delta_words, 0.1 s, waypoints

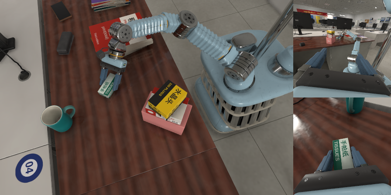R -202 680 398, -32 68 -66, -90 1 44, 55. L 751 474 321, -99 8 15, 16 12 98, 94. Camera 703, -5 90 44, 100 6 0

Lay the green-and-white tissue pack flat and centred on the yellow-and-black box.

R right 26 up 67 near 16 tipaway 0 close 2 L right 0 tipaway 0
